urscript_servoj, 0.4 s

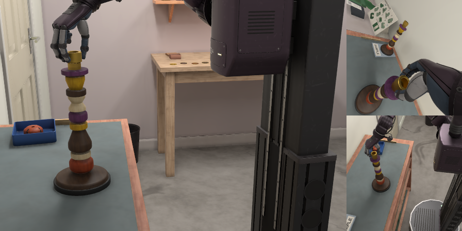R joints 128 24 -118 113 -95 45 -118, 471 30 1190, -1 0 -100, 84 54 -1, 31, tips 12 16 104, 20 59 105, 5 60 105, -9 34 55, -18 33 50. Torso joints 771. Base. Camera 477 1033 1359, -22 -93 -30, -97 23 0
servoj([2.2374, 0.4139, -2.0669, 1.9759, -1.6498, 0.7921, -2.0613])
rq_move(157)
set_thumb([0.012, 0.016, 0.104])
set_index([0.020, 0.059, 0.105])
set_middle([0.005, 0.060, 0.105])
set_ring([-0.009, 0.034, 0.055])
set_little([-0.018, 0.033, 0.050])
set_torso([0.771])
set_base([0.000, 0.000, 0.0000])

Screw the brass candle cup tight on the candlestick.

servoj([2.3347, 0.1141, -2.1178, 1.8815, -1.5470, 1.2218, -1.1542])
rq_move(213)
set_thumb([0.014, 0.035, 0.100])
set_index([0.019, 0.050, 0.103])
set_middle([0.005, 0.050, 0.102])
set_ring([-0.009, 0.034, 0.052])
set_little([-0.017, 0.033, 0.047])
set_base([0.000, 0.000, -0.0001])
